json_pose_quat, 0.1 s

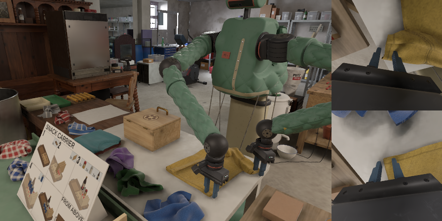R 727 372 14, 0 0 -100, 4 -100 0, 29. L 441 414 14, 0 0 -100, -44 -90 0, 32. Camera 1326 798 616, -60 -72 -35, -77 64 2
{"right": {"position": [0.727, 0.372, 0.014], "rotation": [0.001, -1.000, -0.022, 0.000], "gripper": 0.029}, "left": {"position": [0.441, 0.414, 0.014], "rotation": [0.002, 0.974, -0.228, 0.001], "gripper": 0.032}}

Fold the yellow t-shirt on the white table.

{"right": {"position": [0.727, 0.372, 0.012], "rotation": [0.002, -1.000, -0.021, 0.001]}, "left": {"position": [0.441, 0.414, 0.013]}}
